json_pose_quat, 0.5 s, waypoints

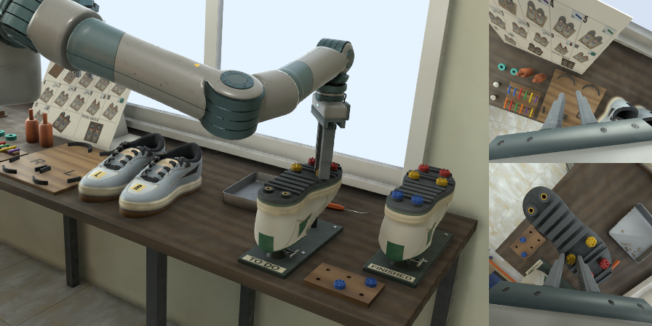R 591 -542 185, 0 -1 -100, 55 83 -1, 30. L 426 330 260, 0 0 -100, 75 -66 0, 28. Base. Camera -356 -1381 637, 61 72 -33, 77 -63 6
{"right": {"position": [0.591, -0.542, 0.185], "rotation": [0.000, 0.289, 0.957, -0.004], "gripper": 0.030}, "left": {"position": [0.426, 0.330, 0.260], "rotation": [0.001, 0.912, 0.411, -0.003], "gripper": 0.028}, "base": [0.000, 0.000, 0.000]}

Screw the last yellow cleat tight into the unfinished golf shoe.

{"right": {"rotation": [0.001, -0.295, 0.955, -0.003]}}
